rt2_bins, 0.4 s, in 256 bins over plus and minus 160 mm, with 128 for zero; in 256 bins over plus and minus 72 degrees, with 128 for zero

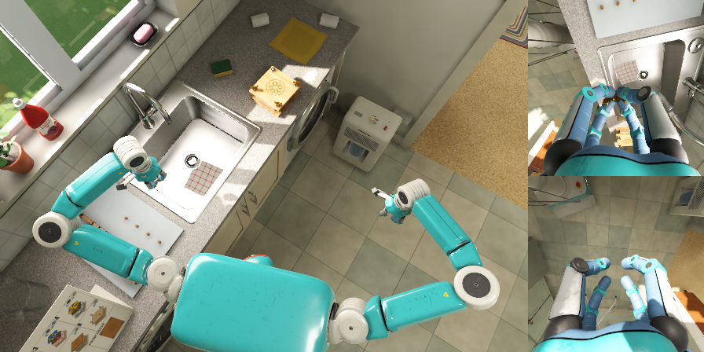R 417 -384 230, 0 0 -100, 50 -86 0, 26, tips 0 -20 123, 20 0 123, 0 20 123, -20 0 123. L 321 408 354, 1 0 -100, -23 97 0, 8, tips 0 11 122, 11 0 122, 0 -11 122, -11 0 123. Base. Camera 13 -58 1438, 34 10 -93, 22 -97 -3

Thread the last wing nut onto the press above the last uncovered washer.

0 127 128 128 128 128 128 201 128 128 128 128 128 128 128 128 128 128 128 128 128 128 128 128 128 128 255 128 128 128 128 128 128 128 128 128 128 128 128 161 126 121
